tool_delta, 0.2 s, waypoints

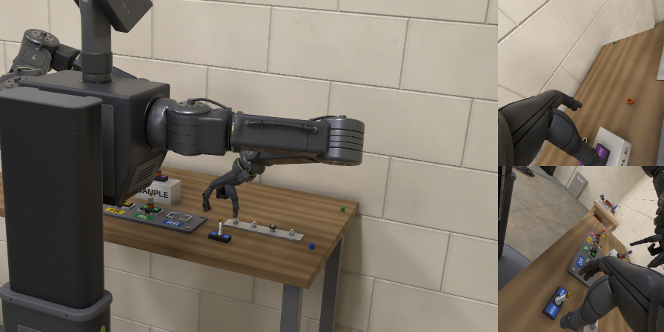R -37 627 1520, 0 100 0, -90 0 44, 68, tips 13 -1 104, 20 80 105, 5 80 105, -8 34 56, -18 32 50. L -189 554 1766, 0 100 0, -78 0 -62, 81, tips 12 10 103, 19 -86 105, 5 -89 105, -8 -33 55, -18 -33 50. Base. Camera 1567, 2 31 95, 100 -5 0

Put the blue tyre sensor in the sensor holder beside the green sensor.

R501500512500500500501t500500500i500500500m500500499r500500500l500500500 L500500500t500500500i500496499m500500500r500500500l500500500 B500500500
